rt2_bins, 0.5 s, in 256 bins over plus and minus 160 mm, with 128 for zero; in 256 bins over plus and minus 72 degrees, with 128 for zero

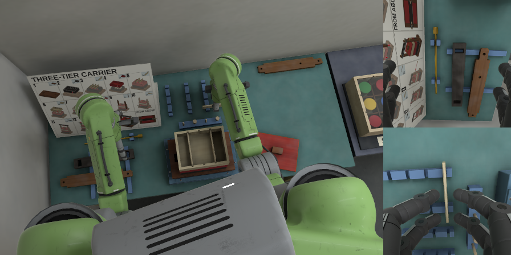R 492 -146 80, -1 1 -100, -100 3 1, 17, tips 18 -17 147, 18 16 147, -18 16 147, -18 -16 146. L 392 210 173, 0 0 -100, -100 0 0, 126, tips 18 74 147, 18 -74 147, -18 -74 147, -18 74 147. Base. Camera 94 4 1235, 26 -3 -96, -15 -99 -1

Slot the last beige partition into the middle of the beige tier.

0 129 128 125 128 128 130 222 128 128 128 128 128 128 128 128 128 128 128 128 128 128 128 128 128 128 0 128 128 128 128 128 128 128 128 128 128 128 128 128 128 128
